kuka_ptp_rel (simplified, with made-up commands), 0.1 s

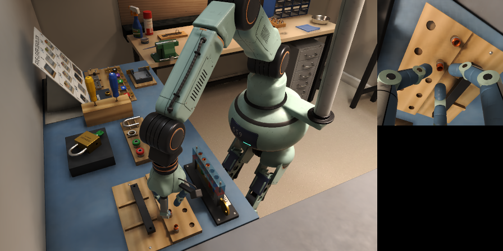R joints -16 36 85 -3 51 33, 530 159 66, 0 0 -100, 96 -26 0, 28, tips 0 -22 147, 19 11 147, -19 11 147. Torso joints 269. Base. Camera 757 540 684, -48 -62 -62, -79 62 -1

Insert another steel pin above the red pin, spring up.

PTP_REL {A1 0.04, A2 0.62, A3 0.01, A4 -0.02, A5 -0.62, A6 0.00}
GRIP(23.6)
SET_thumb({thumb_x 0.0, thumb_y 2.1, thumb_z -1.0})
SET_index({index_x -3.0, index_y -2.1, index_z -1.0})
SET_middle({middle_x 3.1, middle_y -2.1, middle_z -1.0})
